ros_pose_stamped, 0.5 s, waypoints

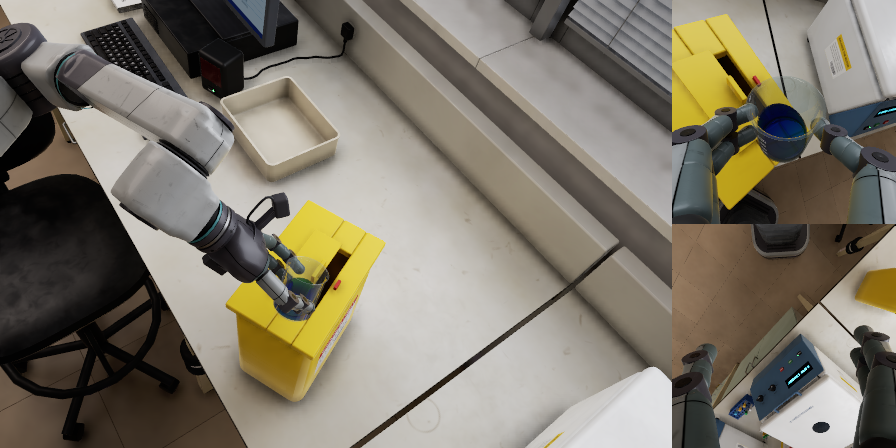R 491 10 548, 0 0 -100, 0 100 0, 126, tips 0 -75 146, 12 74 147, -12 74 147. L 498 400 356, 66 5 -75, 45 -82 34, 50, tips 0 34 146, 12 -32 147, -12 -33 146. Camera 525 86 976, 1 57 -82, 98 17 13
right_pose: {position: {x: 0.4909, y: 0.0099, z: 0.5482}, orientation: {x: 0.000, y: -1.000, z: 0.001, w: 0.001}}
right_gripper: {position: 0.1261}
right_thumb: {thumb_x: 0.0000, thumb_y: -0.0749, thumb_z: 0.1456}
right_index: {index_x: 0.0115, index_y: 0.0736, index_z: 0.1467}
right_middle: {middle_x: -0.0115, middle_y: 0.0736, middle_z: 0.1467}
left_pose: {position: {x: 0.4977, y: 0.3996, z: 0.3561}, orientation: {x: 0.890, y: 0.287, z: 0.346, w: 0.081}}
left_gripper: {position: 0.0501}
left_thumb: {thumb_x: 0.0000, thumb_y: 0.0343, thumb_z: 0.1455}
left_index: {index_x: 0.0115, index_y: -0.0324, index_z: 0.1466}
left_middle: {middle_x: -0.0115, middle_y: -0.0334, middle_z: 0.1465}

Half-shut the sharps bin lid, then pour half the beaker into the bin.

right_pose: {position: {x: 0.4906, y: 0.0099, z: 0.5483}, orientation: {x: 0.000, y: -1.000, z: 0.001, w: 0.001}}
left_pose: {position: {x: 0.4896, y: 0.4224, z: 0.3621}, orientation: {x: 0.871, y: 0.220, z: 0.437, w: -0.051}}
left_gripper: {position: 0.0352}
left_thumb: {thumb_x: 0.0000, thumb_y: 0.0175, thumb_z: 0.1416}
left_index: {index_x: 0.0115, index_y: -0.0188, index_z: 0.1438}
left_middle: {middle_x: -0.0115, middle_y: -0.0198, middle_z: 0.1436}
